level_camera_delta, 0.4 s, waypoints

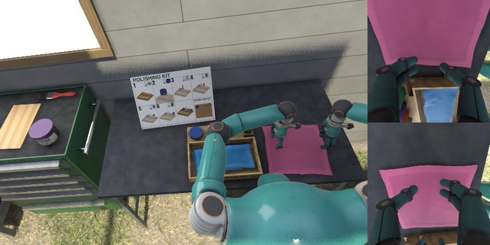R 528 1061 612, 1 100 -1, -6 -1 -100, 44, tips 0 -31 146, 12 30 147, -12 30 147. L 318 1060 623, 0 100 -1, -6 -1 -100, 43, tips 0 31 146, 12 -30 146, -12 -30 147. Base. Camera 1141, -10 81 58, 99 12 0

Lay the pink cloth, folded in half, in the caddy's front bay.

R495561504500499500499i500500500m500500500 L495562502500500499499t500500500i500500500m500500500 B500500500
